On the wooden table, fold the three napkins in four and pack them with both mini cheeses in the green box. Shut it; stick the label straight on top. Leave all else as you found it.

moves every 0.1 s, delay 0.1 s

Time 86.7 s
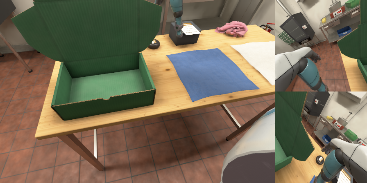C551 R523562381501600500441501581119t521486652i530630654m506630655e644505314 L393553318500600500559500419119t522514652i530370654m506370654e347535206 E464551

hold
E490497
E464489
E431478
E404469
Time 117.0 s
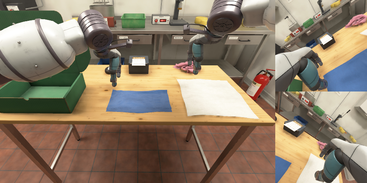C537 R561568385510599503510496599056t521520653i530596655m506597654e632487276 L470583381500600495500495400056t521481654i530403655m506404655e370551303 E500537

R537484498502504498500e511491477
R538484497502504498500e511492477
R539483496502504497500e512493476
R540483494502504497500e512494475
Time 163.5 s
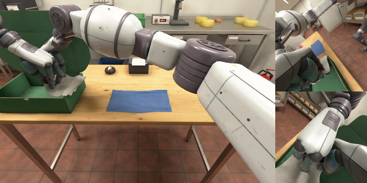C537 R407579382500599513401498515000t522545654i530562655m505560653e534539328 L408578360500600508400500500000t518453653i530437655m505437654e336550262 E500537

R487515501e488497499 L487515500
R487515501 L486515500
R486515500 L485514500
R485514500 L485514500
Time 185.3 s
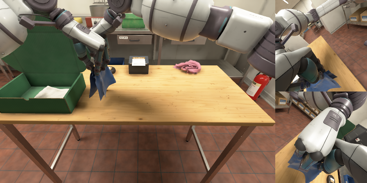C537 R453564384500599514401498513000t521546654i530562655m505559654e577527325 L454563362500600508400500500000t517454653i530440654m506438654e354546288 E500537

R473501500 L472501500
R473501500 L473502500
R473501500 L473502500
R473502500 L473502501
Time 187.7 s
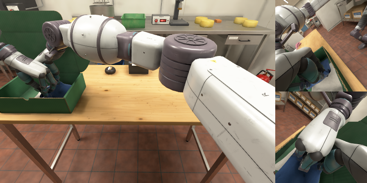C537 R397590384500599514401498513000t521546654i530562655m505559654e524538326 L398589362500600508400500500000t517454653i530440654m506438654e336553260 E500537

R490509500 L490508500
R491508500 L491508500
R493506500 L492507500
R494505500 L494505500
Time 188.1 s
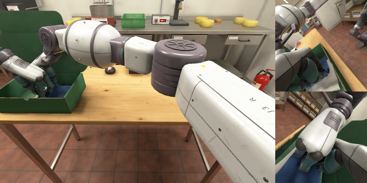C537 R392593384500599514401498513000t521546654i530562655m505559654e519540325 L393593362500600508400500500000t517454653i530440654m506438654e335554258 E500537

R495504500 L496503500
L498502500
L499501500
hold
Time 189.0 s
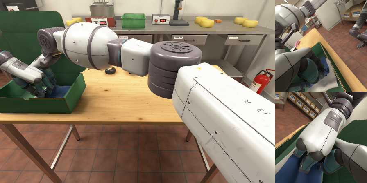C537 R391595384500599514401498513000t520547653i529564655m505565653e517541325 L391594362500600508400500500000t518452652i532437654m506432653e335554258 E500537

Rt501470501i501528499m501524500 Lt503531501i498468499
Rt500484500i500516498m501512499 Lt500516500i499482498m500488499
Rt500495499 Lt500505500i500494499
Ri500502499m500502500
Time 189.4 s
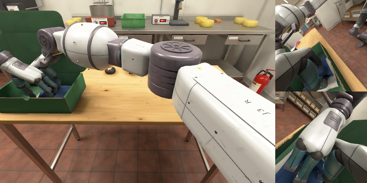C537 R391595384500599514401498513056t522519653i530595655m506595655e517541325 L392594362500600508400500500056t522481653i529403654m506405654e334554258 E500537

Rt500501500 Lt500499500m500499500
Lt500499500
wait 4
R499498500 L500498500
R498494500 L499494500
R498489500 L498489500
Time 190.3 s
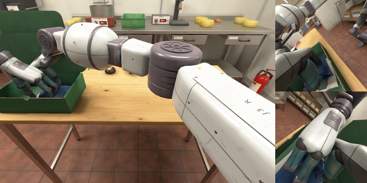C537 R391594384500599514401498513056t522520653i530596654m506596655e517541325 L391594362500600508400500500056t522480653i530404655m506404654e334554258 E500537

R499483500 L498483500
R500478500e499486500 L500478500e501492503
R502475500e501483500 L502474500e501490504
R505473500 L504473500
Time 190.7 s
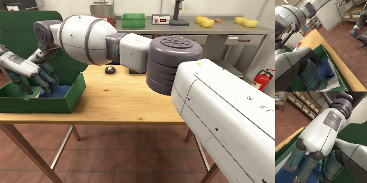C537 R390588384500599514401498513056t522520653i530596654m506596655e516537324 L391587362500600508400500500056t522480653i530404655m506404654e335552258 E500537

R506473500 L507473500
R509476500 L510476500
R512479500 L512479500
R516482500 L515482500
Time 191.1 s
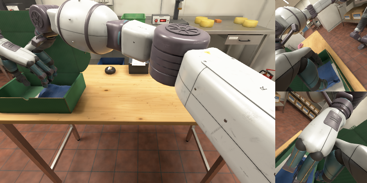C537 R393576384500599514401498513056t522520653i530596654m506596655e518531325 L394576362500600508400500500056t522480653i530404655m506404654e336549261 E500537

R518485500 L518485500
R517489500e517492503 L518490500
R514493500e515493502 L513493500
R508497500 L508496500
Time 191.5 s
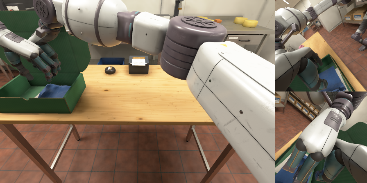C537 R400570384500599514401498513056t522520653i530596654m506596655e526528326 L401569362500600508400500500056t522480653i530404655m506404654e337548264 E500537

R503499500
hold
hold
hold
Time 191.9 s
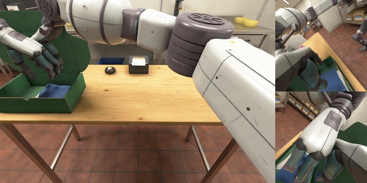C537 R402569384500599514401498513056t522520653i530596654m506596655e528527326 L403568362500600508400500500056t522480653i530404655m506404654e338548265 E500537

R505500500t500503500i500497500m500496500 L503499500500499500500
R510499499499501500500t500505500i500495500m500495500 L506499500
R515499499499502500500m500495500 L509499500500499500500
R518499499499502500500t500504500i500496500m500495500 L511499500499498500500e501497502
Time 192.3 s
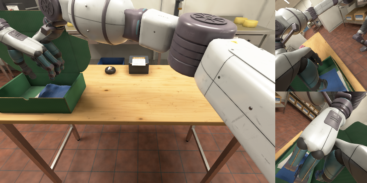C537 R405569384500599514401498514049t522523653i530593654m506592655e532527327 L404568362500600508400500499056t522480653i530404655m506404654e338548266 E500537

R521499499498502500500t500504500i500496500m500495500 L513498500499497500500e501497502
R524498499498503500500i500496500 L516498500499497499500e502498504
R528498499498503500500t499499500i500501500m500499500 L518498500499497499500
R533498499498503500500t500507499i500496499m500497499e533497501 L519497500499497500500
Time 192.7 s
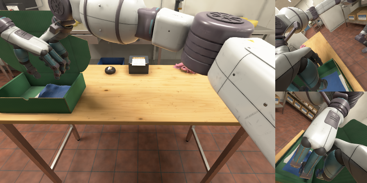C537 R413568383500599512401498517041t522527653i530589654m506587655e540526328 L409567362500600506400500496056t522480653i530404655m506404654e338547267 E500537

R537499499498503501500t500501500i500499500m500499500e538497500 L521497501499496500500
R539498499497504501500t500503500m500499500e538497499 L523497500499495500500
R542499499496504500500t501510498i500494499m500497499 L524497500499495500500
R544498499497505500500t500499500i500501500m500501500 L524497500499495499500
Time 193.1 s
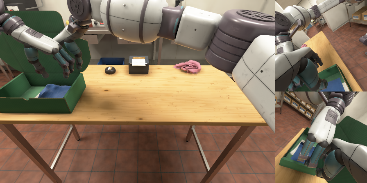C537 R430567383500600509403498523036t522530653i530587654m506586654e559526328 L420566362499600504401500489056t522480653i530404655m506404654e341546271 E500537

R546499500497505500500t499498500i500501500e542500494 L524498500498495499500
R546499500497505500500i500503501e540499493 L524497500498495499500
R546499500496505500500e538500492 L523497500499495500500
R545500500496505500500e537502491 L520499500499494500500
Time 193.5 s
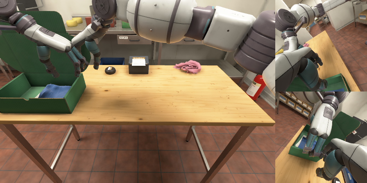C537 R447567382500600505404498529036t521530653i530587654m506587654e573526326 L429565362500600502402500482056t522480653i530404655m506404654e343546274 E500537

R544498501497505500500e537501489 L518498501499494499500
R544500501497505500500e536501488 L517500500499494499500
R544500502498508500500 L516499500499493500500
R544500503499511500500 L516500500500492500500
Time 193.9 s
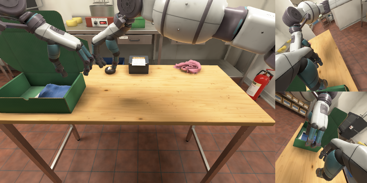C537 R466567382500600501407499537037t521530653i530587655m506587654e590526321 L437564362500600500404500473056t522480653i530404655m506404654e345546276 E500537

R544500504500512500500 L515500500500492499500
R544501506499512500500e533497483 L515500500500492499500
R543502509499513499500e528495484 L514500500500491500500
R543501511500513499500e526495484 L514500500500491500500
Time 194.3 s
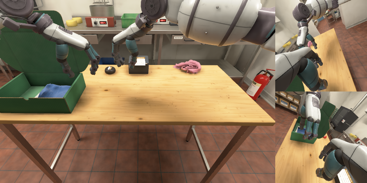C537 R485567384499600500415499552037t521530653i530587655m506587654e605526314 L444564362500600500408500462056t522480653i530404655m506404654e346545278 E500537

R543501513500512500500e524498485 L514499501501492500500
R543502515500512500500e523500485 L514500501501492500500
R543504517500512500500e522501487 L514501501500491500500e502496503
R542502518500512500500e518500487 L513500501500491499500
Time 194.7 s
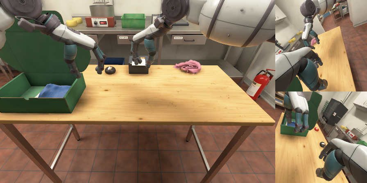C537 R504568390500600500426500567037t521530653i530587655m506587654e616525308 L450564363500600500413500450056t522480653i530404655m506404654e347544280 E500537

R542503519500512499500e516501488 L512500500500492500500
R542503521500513499500e514501489 L511500501500492500500
R542503523500513500500e512500490 L511499502500492500500
R542504524500512500500e510502492 L510500502500491500500
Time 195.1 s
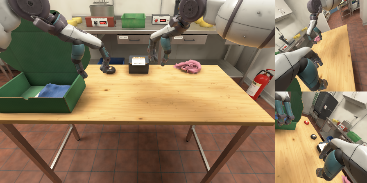C537 R522569398500600500440500580037t521530653i530587655m506587654e623525302 L455564363500600500421500439056t522480653i530404655m506404654e348542282 E500537

R541505525501512499500e507501494 L509500501501491500500
R540506526501512499500e506502495 L508502501500492500500
R537502526501511500500e503501498 L507499502500492499500
R535506523500511500500e501501500 L506502501500493500500
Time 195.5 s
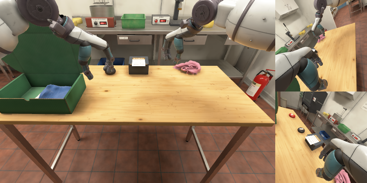C537 R540572409500600500455500589037t521530653i530587655m506587654e627527300 L459565364500600500429500429056t522480653i530404655m506404654e350541284 E500537

R531503523500510499500 L505498501501494500500
R528502521501509499500 L504498501500494500500
R524504518501508500500 L503501500500494500500
R522504517501507500500 L503501501500495500500
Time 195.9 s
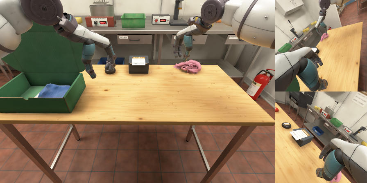C537 R554572418500600500469500595037t521530653i530587655m506587654e627527300 L461564364500600500437500423056t522480653i530404655m506404654e351540285 E500537

R519503515500506499500 L502500501500496500500
R515502513500505499500 L501500501500497500500
R512501510500504500500 L501500500500498500500
R510501507501503500500 L501500500500498500500
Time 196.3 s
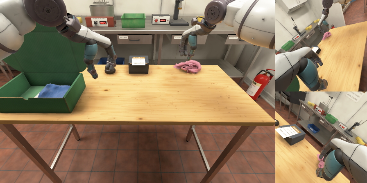C537 R562574425500600499478500597037t521530653i530587655m506587654e625528301 L462564365500600500442500419056t522480653i530404655m506404654e352540286 E500537

R506501504
hold
hold
hold
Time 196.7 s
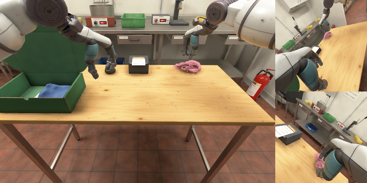C537 R565574427500600500480500598037t521530653i530587655m506587654e625528301 L462564365500600500443500418056t522480653i530404655m506404654e352540287 E500537

R497501502499501500500
R495503504
R492505507499502499500e490495507
R490506509499502499500
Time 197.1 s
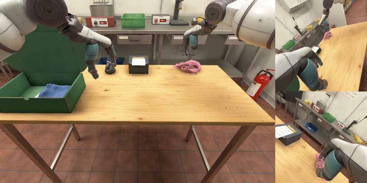C537 R564575428500600499482501598037t521530653i530587655m506587654e622528303 L462564365500600500443500418056t522480653i530404655m506404654e352540287 E500537

R488507510499503500500
R488510511498504500500
R488512514498504500500
R488514515498505500500
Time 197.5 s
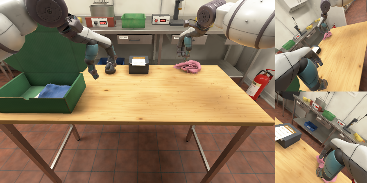C537 R559579433500600497486503599037t521530653i530587655m506587654e615528309 L462564365500600500443500418056t522480653i530404655m506404654e352540287 E500537

R489517515498505499500
R490517515498505499500
R492518514498506499500
R495519513498506500500
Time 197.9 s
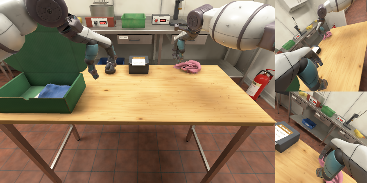C537 R554586439500600493494507600037t521530653i530587655m506587654e606531315 L462564365500600500443500418056t522480653i530404655m506404654e352540287 E500537

R498520512498504500500
R500518512499503500500e484505509
R501517510
R502516507
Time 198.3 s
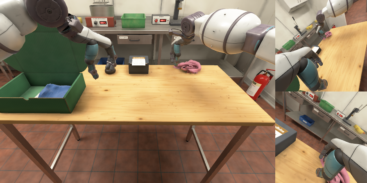C537 R553593444499599490500510599037t521530653i530587655m506587654e600534318 L462564365500600500443500418056t522480653i530404655m506404654e352540287 E500537

R502515503500500499500
R500512501 L500500500
R500509500
R500507500
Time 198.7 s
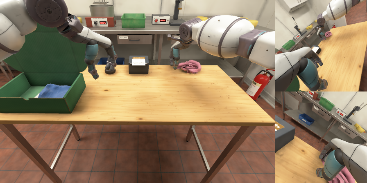C537 R554599445500599490500510599037t521530653i530587655m506587654e597537319 L462564365500600500443500418056t522480653i530404655m506404654e352540287 E500537

R500504500
hold
hold
hold
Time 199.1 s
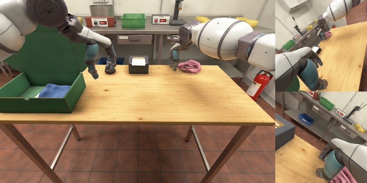C537 R554601446500600490500510600037t521530653i530587654m506587654e598538319 L462564365500600500443500418056t522480653i530404655m506404654e352540287 E500537

R500502500
hold
R499503500
hold
R497503498
R495502497
R492502495
R490503493
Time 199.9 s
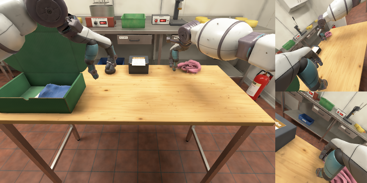C537 R553601445500600491500509600037t521530653i530587654m506587654e598538319 L462564365500600500443500418056t522480653i530404655m506404654e352540287 E500537

R487503491
R485502489
R485502487e505495497
R486502487e505495497
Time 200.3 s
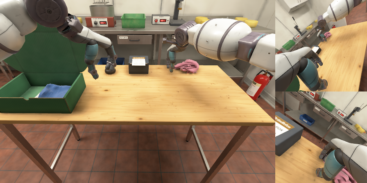C537 R547601441500600491500509600037t521530653i530587654m506587654e600537318 L462564365500600500443500418056t522480653i530404655m506404654e352540287 E500537

R486502487i500500501e504497498
R486503487e503498499
R487503487
R487503486i501499500
